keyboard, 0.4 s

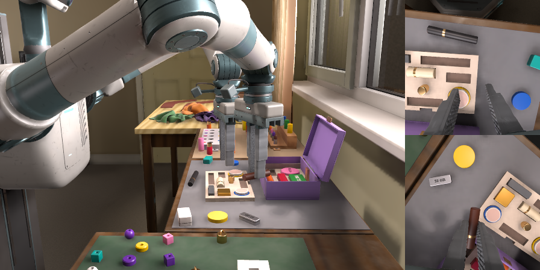R 121 282 803, 0 100 0, -44 0 90, 15. L 64 309 992, 0 100 0, -20 0 98, 45. Base. Camera 1091, 0 23 97, 100 2 0

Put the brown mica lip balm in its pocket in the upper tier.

R> a6 w27 q17 x15 L> d18 f21 w72 q9
